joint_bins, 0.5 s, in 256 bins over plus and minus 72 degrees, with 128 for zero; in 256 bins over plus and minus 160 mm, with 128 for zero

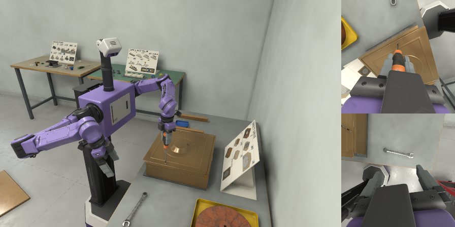R joints 105 108 100 128 -42 -109 33, 378 -408 274, 34 16 -93, 42 -91 0, 94. L joints 115 -5 78 64 -27 -107 -21, 493 -103 259, -1 -2 -100, -86 51 0, 30. Torso joints 740. Base. Camera 900 -983 941, -35 81 -47, 91 42 3

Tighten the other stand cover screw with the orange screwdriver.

128 128 128 128 128 128 128 255 123 129 132 129 123 127 114 0 128 128 128 128
